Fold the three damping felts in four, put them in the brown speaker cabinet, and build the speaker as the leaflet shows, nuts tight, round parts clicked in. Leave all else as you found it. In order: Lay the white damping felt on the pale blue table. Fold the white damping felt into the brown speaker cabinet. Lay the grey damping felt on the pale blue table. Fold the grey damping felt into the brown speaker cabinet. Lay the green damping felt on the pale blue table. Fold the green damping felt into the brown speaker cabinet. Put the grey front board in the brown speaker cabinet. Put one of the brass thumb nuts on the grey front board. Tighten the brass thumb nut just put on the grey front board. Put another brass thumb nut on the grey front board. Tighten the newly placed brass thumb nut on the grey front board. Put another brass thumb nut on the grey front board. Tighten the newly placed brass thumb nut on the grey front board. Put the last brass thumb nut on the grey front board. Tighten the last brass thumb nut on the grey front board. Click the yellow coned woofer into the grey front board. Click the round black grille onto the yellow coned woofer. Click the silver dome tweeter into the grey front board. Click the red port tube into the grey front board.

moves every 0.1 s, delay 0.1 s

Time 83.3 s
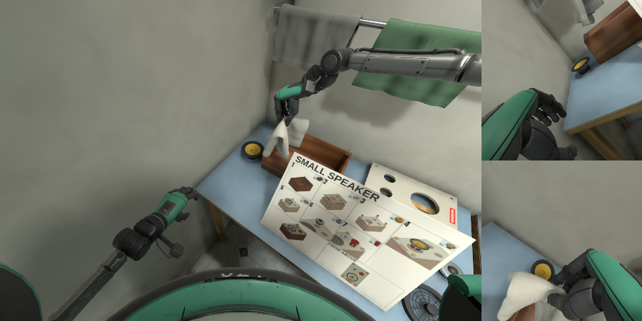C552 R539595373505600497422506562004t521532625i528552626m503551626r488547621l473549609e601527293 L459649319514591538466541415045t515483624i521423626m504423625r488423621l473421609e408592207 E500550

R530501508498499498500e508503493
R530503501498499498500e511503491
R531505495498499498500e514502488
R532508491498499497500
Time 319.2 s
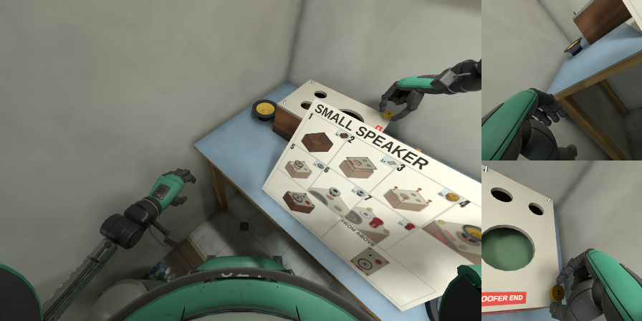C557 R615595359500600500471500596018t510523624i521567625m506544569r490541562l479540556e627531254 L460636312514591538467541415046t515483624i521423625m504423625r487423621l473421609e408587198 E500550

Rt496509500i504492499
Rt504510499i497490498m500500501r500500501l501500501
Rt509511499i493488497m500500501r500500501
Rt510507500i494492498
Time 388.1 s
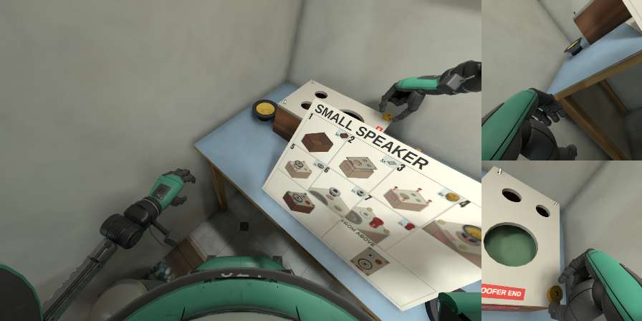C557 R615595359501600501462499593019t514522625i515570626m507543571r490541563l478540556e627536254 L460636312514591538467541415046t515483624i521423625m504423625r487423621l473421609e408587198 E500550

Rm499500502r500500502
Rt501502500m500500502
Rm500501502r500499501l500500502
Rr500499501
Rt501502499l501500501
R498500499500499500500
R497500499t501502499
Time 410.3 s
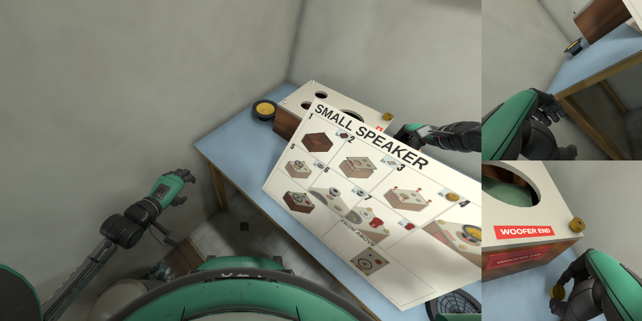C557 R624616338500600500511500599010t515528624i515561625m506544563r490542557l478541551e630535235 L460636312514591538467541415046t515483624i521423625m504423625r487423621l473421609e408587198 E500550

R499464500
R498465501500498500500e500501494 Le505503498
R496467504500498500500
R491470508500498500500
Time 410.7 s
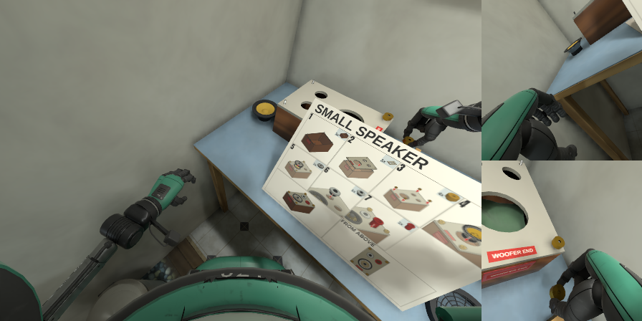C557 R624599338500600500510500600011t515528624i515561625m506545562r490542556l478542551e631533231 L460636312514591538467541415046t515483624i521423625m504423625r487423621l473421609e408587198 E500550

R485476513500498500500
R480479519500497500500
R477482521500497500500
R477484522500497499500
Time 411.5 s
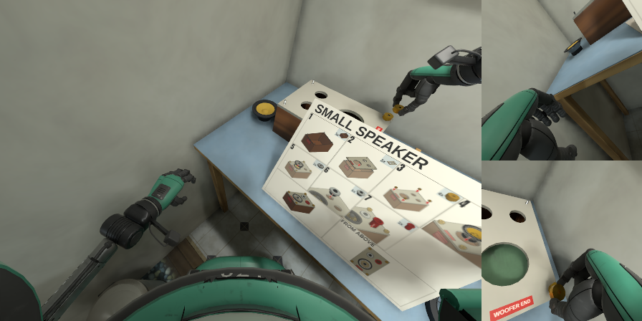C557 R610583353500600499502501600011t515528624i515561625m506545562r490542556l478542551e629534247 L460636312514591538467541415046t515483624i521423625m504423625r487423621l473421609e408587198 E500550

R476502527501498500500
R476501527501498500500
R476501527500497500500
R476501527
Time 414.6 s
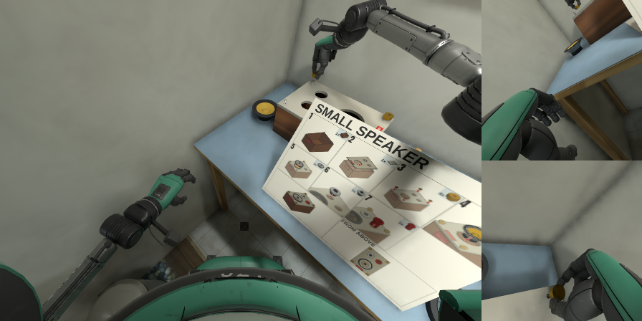C557 R568590405500600500491500600011t515528624i515561625m506545562r490542556l478542551e587539298 L460636312514591538467541415046t515483624i521423625m504423625r487423621l473421609e408587198 E500550

R499502499
R499503499
R499503498
R499502498
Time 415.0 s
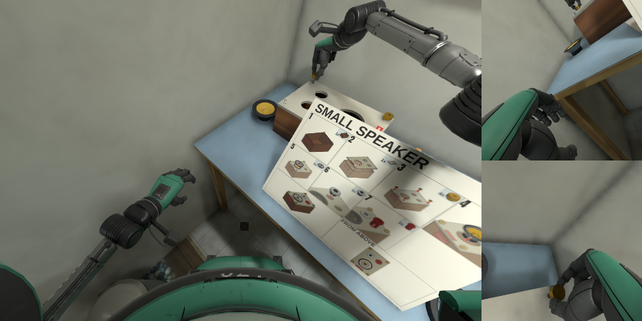C557 R568591406500600500491500600011t515528624i515561625m506545562r490542556l478542551e587540299 L460636312514591538467541415046t515483624i521423625m504423625r487423621l473421609e408587198 E500550

R499502498
R499502499
R498502499
R498502499
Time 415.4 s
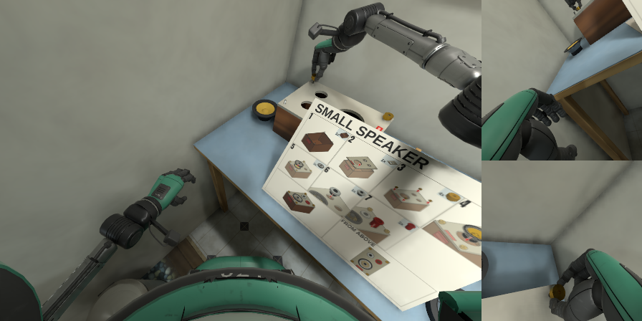C557 R568592406500600500491500600011t515528624i515561625m506545562r490542556l478542551e587540298 L460636312514591538467541415046t515483624i521423625m504423625r487423621l473421609e408587198 E500550

R499502498
R500502498
R500503498
R499500499
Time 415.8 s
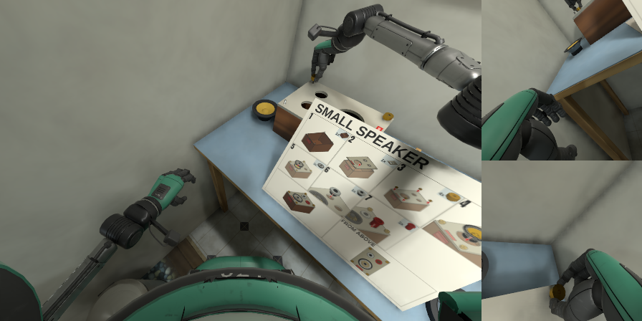C557 R568593406500600500491500600011t515528624i515561625m506545562r490542556l478542551e587541299 L460636312514591538467541415046t515483624i521423625m504423625r487423621l473421609e408587198 E500550

hold
hold
hold
R499500498
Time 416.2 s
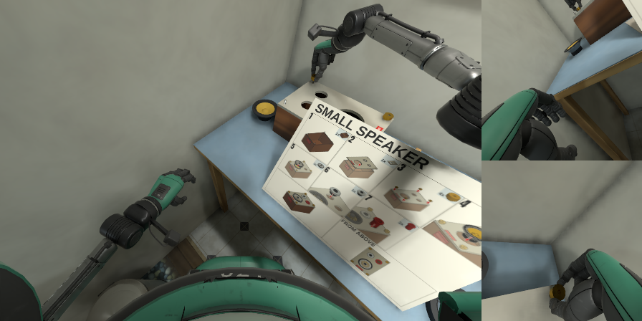C557 R568593406500600500491500600011t515528624i515561625m506545562r490542556l478542551e586541299 L460636312514591538467541415046t515483624i521423625m504423625r487423621l473421609e408587198 E500550

hold
hold
hold
R499501499
hold
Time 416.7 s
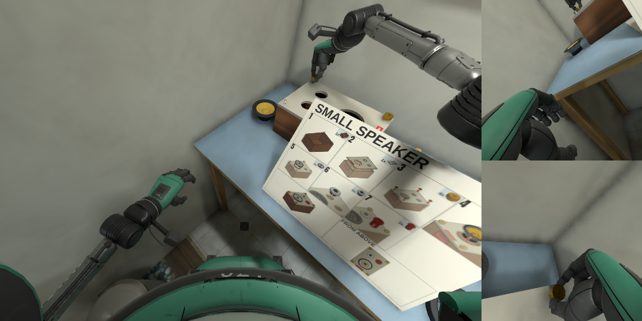C557 R568593406500600500491500600011t515528624i515561625m506545562r490542556l478542551e587541298 L460636312514591538467541415046t515483624i521423625m504423625r487423621l473421609e408587198 E500550

hold
hold
hold
R499500498
hold
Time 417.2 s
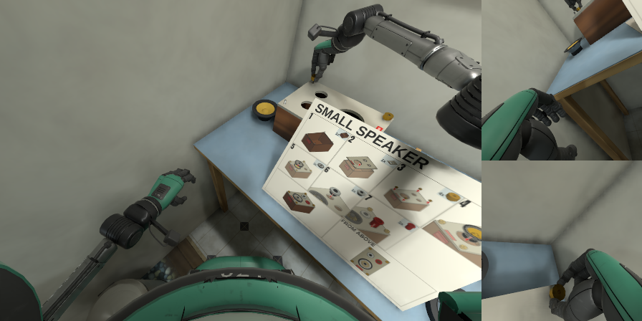C557 R568593406500600500491500600011t515528624i515561625m506545562r490542556l478542551e586541299 L460636312514591538467541415046t515483624i521423625m504423625r487423621l473421609e408587198 E500550

R498499499
R499498500
hold
R499500500
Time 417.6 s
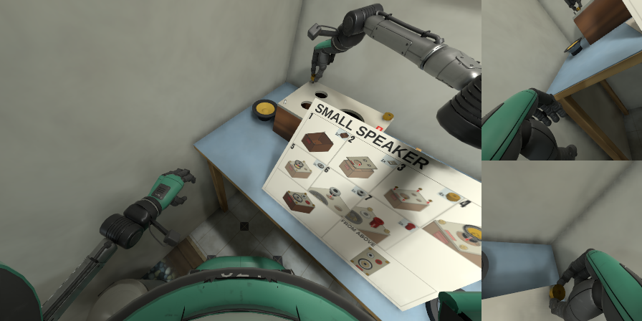C557 R568593406500600500491500600011t515528624i515561625m506545562r490542556l478542551e586541299 L460636312514591538467541415046t515483624i521423625m504423625r487423621l473421609e408587198 E500550

hold
R499501499
R499501498
R499502498
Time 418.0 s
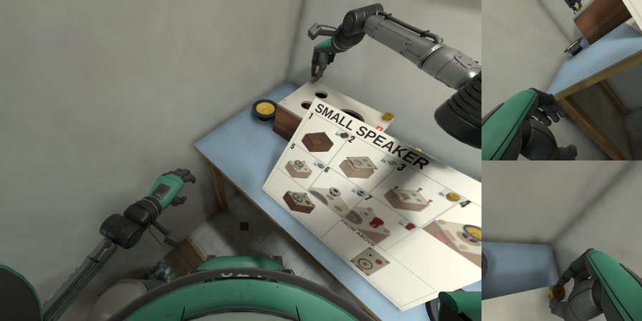C557 R568593406500600500491500600011t515528624i515561625m506545562r490542556l478542551e586541299 L460636312514591538467541415046t515483624i521423625m504423625r487423621l473421609e408587198 E500550

hold
R498502499
hold
R498501498
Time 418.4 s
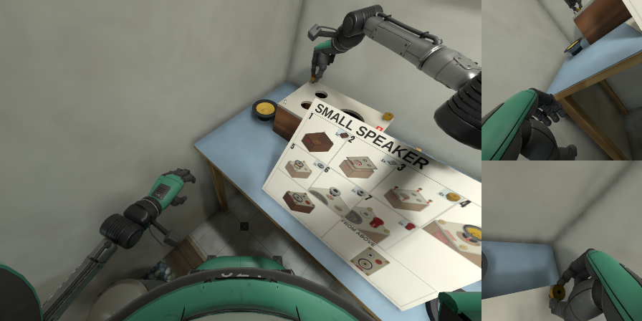C557 R568593406500600500491500600011t515528624i515561625m506545562r490542556l478542551e586541299 L460636312514591538467541415046t515483624i521423625m504423625r487423621l473421609e408587198 E500550

R499501498t502515496i502487496r500501499
R499502498
R499502499
hold
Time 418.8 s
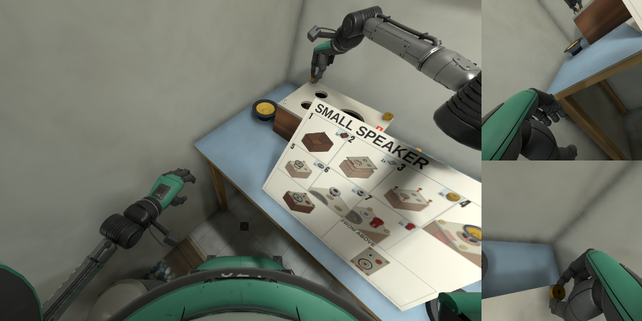C557 R568594406500600500491500600011t515528624i515562626m506545562r490543556l478542551e586541299 L460636312514591538467541415046t515483624i521423625m504423625r487423621l473421609e408587198 E500550

R498501499
R498502498
hold
R499502499
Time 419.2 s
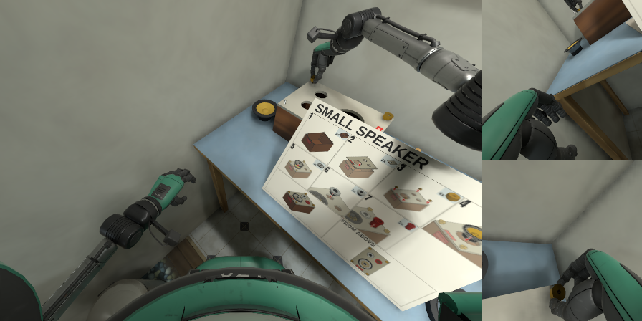C557 R568595406500600500491500600011t515528624i515562626m506545562r490543556l478542551e586541299 L460636312514591538467541415046t515483624i521423625m504423625r487423621l473421609e408587198 E500550

hold
R498501499
R498501499
hold
R499502498
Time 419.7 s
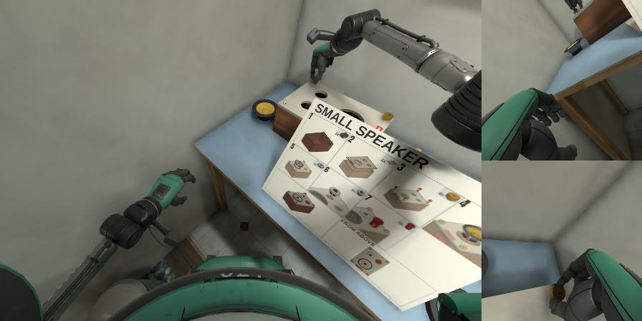C557 R568595406500600500491500600011t515527624i515561626m506545562r490543556l478542551e585542299 L460636312514591538467541415046t515483624i521423625m504423625r487423621l473421609e408587198 E500550

hold
R499503498
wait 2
R499502499
hold
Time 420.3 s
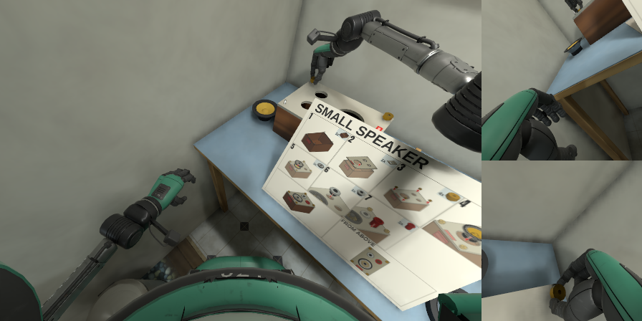C557 R569596406500600500491500600011t515528624i515562626m506545562r490543556l478542551e586542299 L460636312514591538467541415046t515483624i521423625m504423625r487423621l473421609e408587198 E500550

hold
R499500499
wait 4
Rt501512497i502489497
Rt500501499i500499499m500500502r500500501l500500501
Rt500495500i500505500r500499502l500499502
Rt497496500i503504500m500500503r500499503
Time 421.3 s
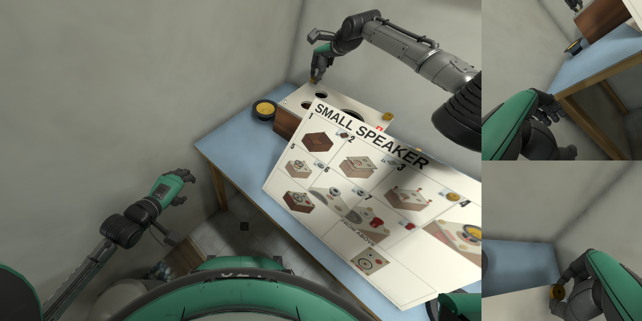C557 R569595406500600500491500600013t515526624i515562625m506545563r490543556l478542552e586542299 L460636312514591538467541415046t515483624i521423625m504423625r487423621l473421609e408587198 E500550

Rt491499500i509501500l501499502
Rt487504500i513496500m500500502r500500502l501500502
Rt487507500i512493500m500499502
Rt494508500i506493500r500500501
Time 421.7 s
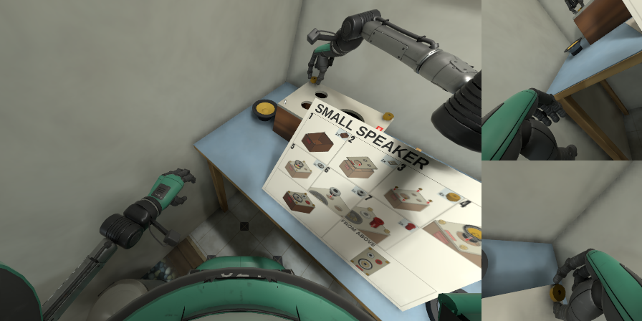C557 R569595406500600500491500600013t504526624i527563626m506545566r490542559l479541554e586542299 L460636312514591538467541415046t515483624i521423625m504423625r487423621l473421609e408587198 E500550

Rt502510500i498491499l500500501
Rt508512499i493488497m500500501r500500501
Rt509512498i493488496
Rt511508499i495491497
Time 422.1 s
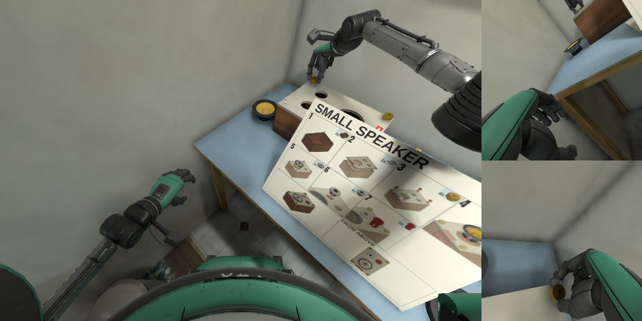C557 R569595406500600500491500600002t502533624i528556626m506544568r490542560l478541555e586542299 L460636312514591538467541415046t515483624i521423625m504423625r487423621l473421609e408587198 E500550

Ri495491496m500500501
Rt511508498i494491496l500500501
Rt512509498i494491496
Rt512510497i494491496
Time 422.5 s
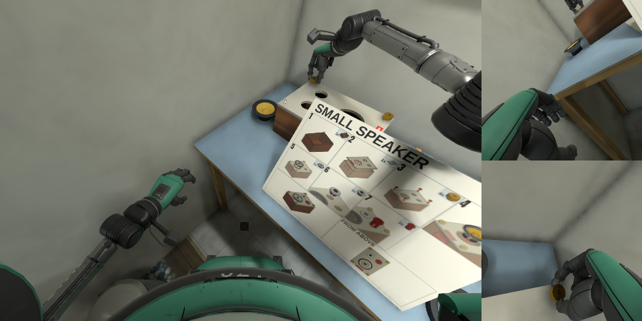C557 R569595406500600500491500600005t504531624i526557626m506544569r490542561l478541556e586542299 L460636312514591538467541415046t515483624i521423625m504423625r487423621l473421609e408587198 E500550

Rt513511497i495490496r500499501
Ri496489495
Rt511513496i497488495
hold
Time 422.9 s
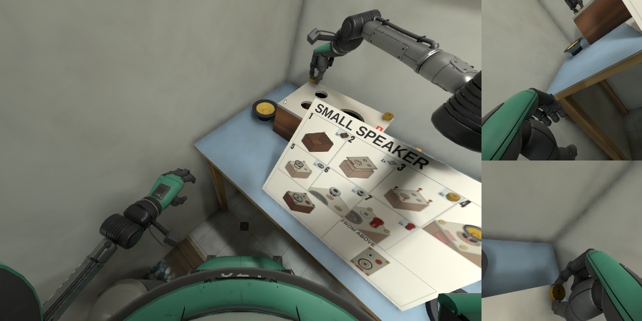C557 R569595406500600500491500600011t511527625i518561626m506544569r490541562l478541556e586542299 L460636312514591538467541415046t515483624i521423625m504423625r487423621l473421609e408587198 E500550

Rt503499500i498502500
Rt501496500i499505500
Rt499497500i501504500
Rt494499500i506502500
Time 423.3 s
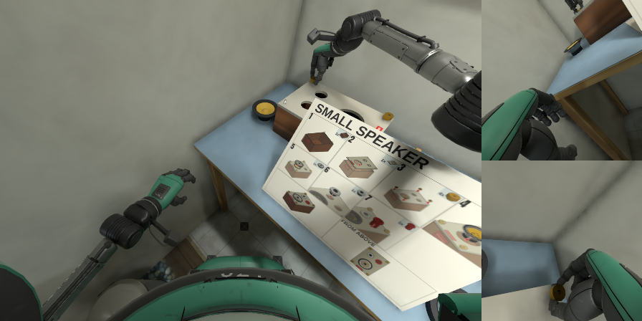C557 R569595406500600500491500600015t515524625i516564626m506544569r490541562l478541556e586542299 L460636312514591538467541415046t515483624i521423625m504423625r487423621l473421609e408587198 E500550

Rt488503500i511498500
Rt486507500i513494500
Rt491508499i509493499
Rt499509499i502491499
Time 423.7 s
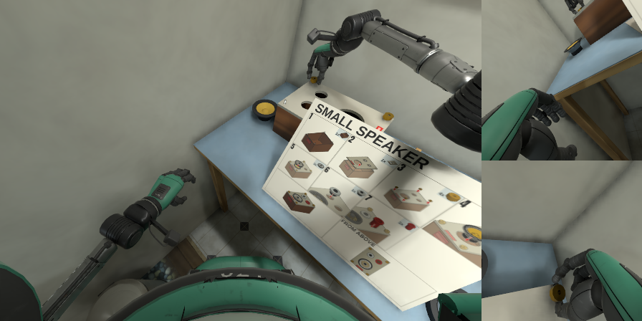C557 R569595406500600500491500600011t501528625i529562626m506544569r490541562l478541556e586542299 L460636312514591538467541415046t515483624i521423625m504423625r487423621l473421609e408587198 E500550

Rt507511499i495489498
Rt510512499i493487497
Rt511508500i494491497
Rt511508499
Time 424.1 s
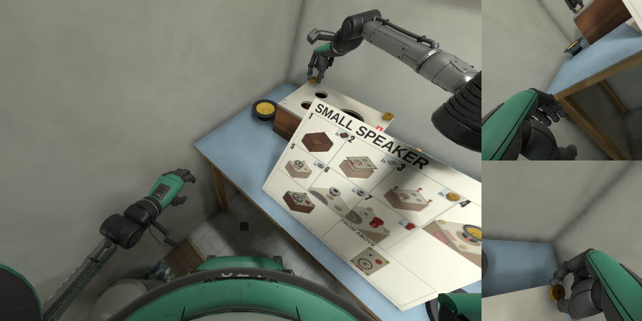C557 R569595406500600500491500600003t502532624i528556626m506544569r490541562l478541556e586542299 L460636312514591538467541415046t515483624i521423625m504423625r487423621l473421609e408587198 E500550

Ri494491496
Rt512509498i494491496
Rt512510497i494491495
Rt513511496i495490495
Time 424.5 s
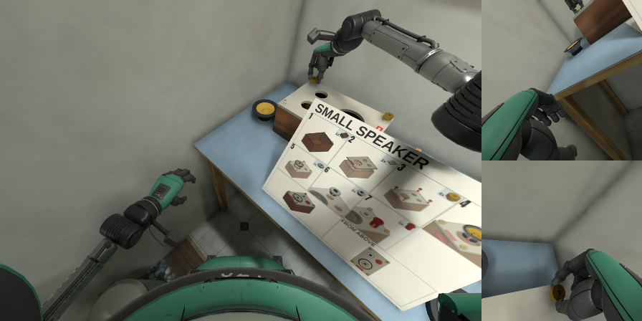C557 R569595406500600500491500600007t505530625i524558626m506544569r490541562l478541556e586542299 L460636312514591538467541415046t515483624i521423625m504423625r487423621l473421609e408587198 E500550

Rt512512496i495489495
Rt512513496i496489496
Ri497488496
Rt504500500i497501500
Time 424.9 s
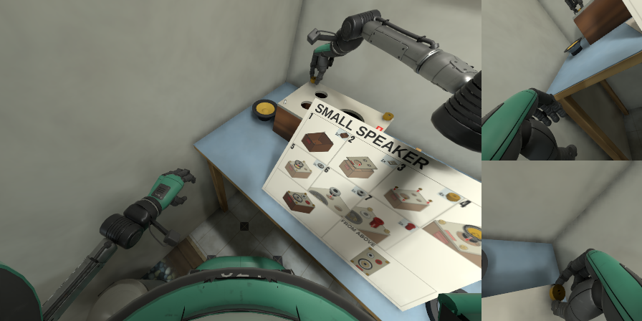C557 R569596406500600500491500600011t512527624i517561626m506544569r490541562l478541556e586542299 L460636312514591538467541415046t515483624i521423625m504423625r487423621l473421609e408587198 E500550

Rt502497500i499504500
Rt500497500
Rt497498500i505502500
Rt491501500i510499500
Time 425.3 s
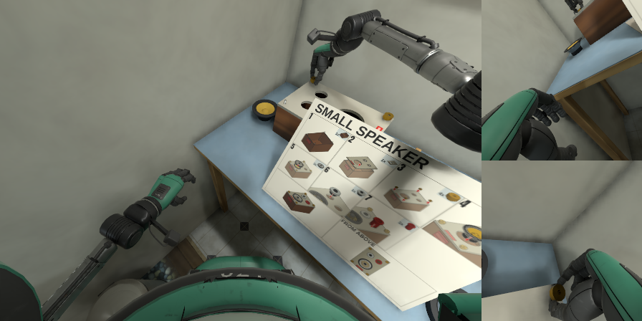C557 R569595406500600500491500600016t514524624i516565626m506544569r490541562l478541556e586542299 L460636312514591538467541415046t515483624i521423625m504423625r487423621l473421609e408587198 E500550

Rt486505500i513495500
Rt487507500i511493500
Rt495509499i504492499
Rt504511499i497490498
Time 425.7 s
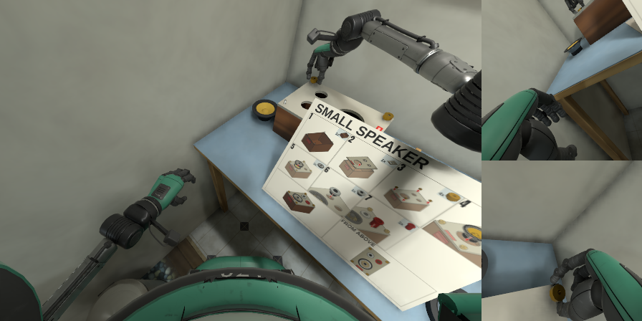C557 R569595406500600500491500600009t499528625i531560626m506544569r490541562l478541556e586542299 L460636312514591538467541415046t515483624i521423625m504423625r487423621l473421609e408587198 E500550

Rt510513498i493488496
Rt512508499
hold
Rt511508499i494491497
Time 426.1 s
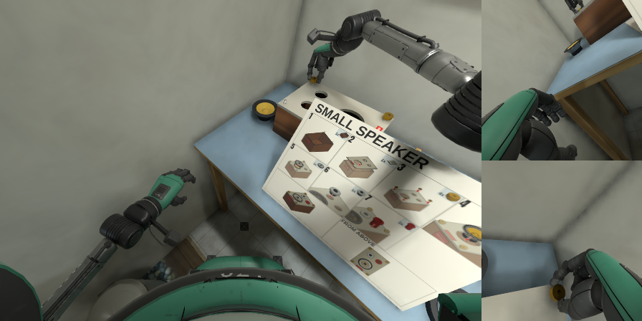C557 R569595406500600500491500600003t503532624i528556625m506544569r490541562l478541556e586542299 L460636312514591538467541415046t515483624i521423625m504423625r487423621l473421609e408587198 E500550

Rt511509498i494491496
Rt511509498i493491496
Rt512510497
Rt512511497i495490496
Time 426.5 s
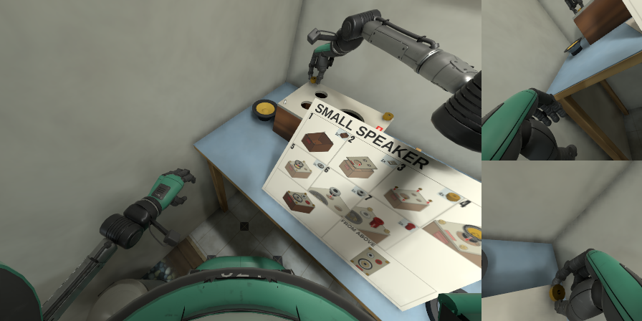C557 R569595406500600500491500600008t507529625i523559626m506544569r490541562l478541556e586542299 L460636312514591538467541415046t515483624i521423625m504423625r487423621l473421609e408587198 E500550

Rt511513496i496489495
hold
Rt503500500i496501500
Rt502497500i498503500
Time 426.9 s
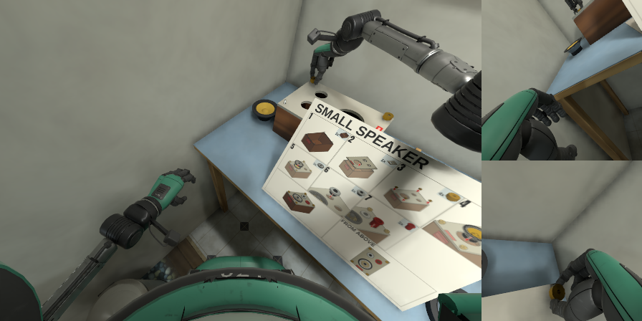C557 R569596406500600500491500600011t514527624i517561626m506544569r490541562l478541556e585542299 L460636312514591538467541415046t515483624i521423625m504423625r487423621l473421609e408587198 E500550

Rt501496500i499505500
Rt499497500i502503500
Rt493500499i508501500
Rt487504500i512496500
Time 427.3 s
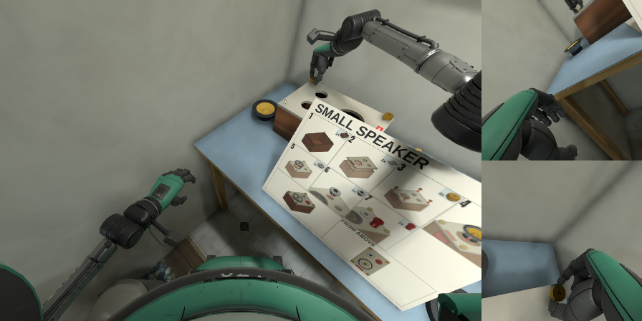C557 R569595406500600500491500600017t514523625i517566626m506544569r490541562l478541556e586542299 L460636312514591538467541415046t515483624i521423625m504423625r487423621l473421609e408587198 E500550

Rt486507500i512493500
Rt492508500i507493500
Rt501509499i500491498
Rt508512499i495488497
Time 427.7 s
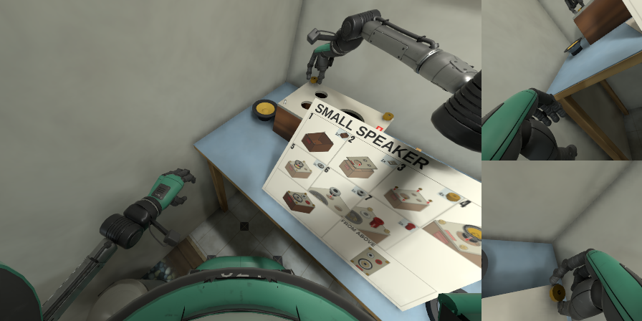C557 R569595406500600500491500600006t500531624i530558626m506544569r490541562l478541556e586542299 L460636312514591538467541415046t515483624i521423625m504423625r487423621l473421609e408587198 E500550

Rt510512498i493488496
Rt510508499i494492497
Rt511507499
R499501499i495492497
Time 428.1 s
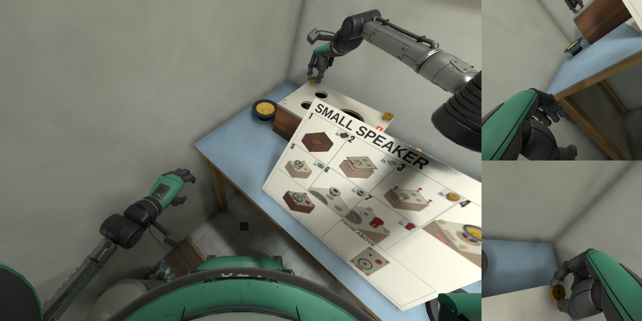C557 R569595406500600500491500600003t503532624i527556626m506544569r490541562l478541556e586542299 L460636312514591538467541415046t515483624i521423625m504423625r487423621l473421609e408587198 E500550

Rt512509498i495492496
Rt512510497i494491496
Rt512511497i494491496
Rt512512496i495490496
